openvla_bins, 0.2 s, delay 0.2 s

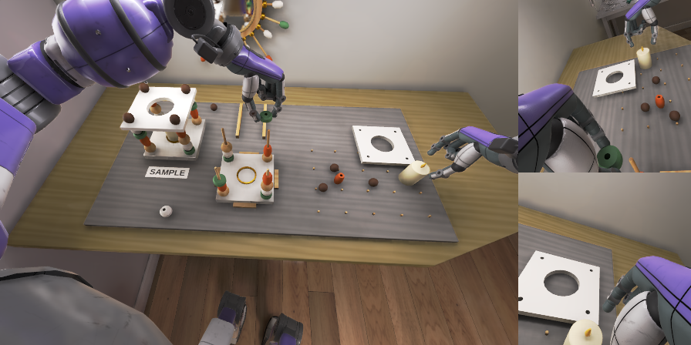R 405 -24 477, -20 44 88, 34 -80 48, 35, tips 15 12 124, 15 81 125, 7 44 74, -10 40 65. L 15 -129 450, 7 67 74, -94 29 -18, 13, tips 15 -27 124, 15 -66 126, 7 -44 64, -10 -42 57. Base. Head 20 59. Camera 494, 0 -52 -86

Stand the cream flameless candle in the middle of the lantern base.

125 132 137 128 128 128 77 128 133 128 127 125 128 128 128 128 128 128 128 130 134 129 129 127 128 0 128 128 128 128 128 128 128 128 128 128 128 128 128 128 128 128 128
